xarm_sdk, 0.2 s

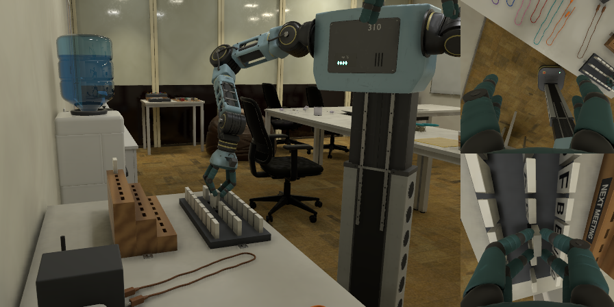R 311 -361 88, 20 -12 -97, 83 -50 23, 7, tips 19 -12 130, 19 11 130, -19 11 130, -19 -12 130. L 503 232 562, 0 0 -100, 0 -100 0, 112, tips 19 66 131, 19 -66 131, -19 -66 131, -19 66 131. Base. Camera 1240 457 468, -76 -62 -20, -64 77 1
right.set_servo_cartesian([310.7, -360.6, 87.8, 166.8, 0.0, 58.8])
right.set_gripper_position(50)
right.move_thumb(18.6, -11.5, 129.8)
right.move_index(18.6, 11.2, 129.9)
right.move_middle(-18.6, 11.1, 130.1)
right.move_ring(-18.6, -11.6, 130.3)
left.set_servo_cartesian([502.9, 232.3, 561.7, -179.9, 0.1, 0.0])
left.set_gripper_position(850)
left.move_thumb(18.6, 66.1, 131.0)
left.move_index(18.6, -66.1, 131.0)
left.move_middle(-18.6, -66.1, 131.0)
left.move_ring(-18.6, 66.1, 131.0)
base.move(0.0, 0.0, 0.0)

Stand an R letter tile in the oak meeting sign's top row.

right.set_servo_cartesian([333.9, -376.6, 129.4, 167.0, 0.1, 58.7])
right.set_gripper_position(0)
right.move_thumb(18.6, 1.0, 124.3)
right.move_index(18.6, -7.5, 120.5)
right.move_middle(-18.6, -8.7, 119.9)
right.move_ring(-18.6, 9.1, 119.7)
left.set_servo_cartesian([502.9, 232.5, 561.7, -180.0, 0.1, 0.0])
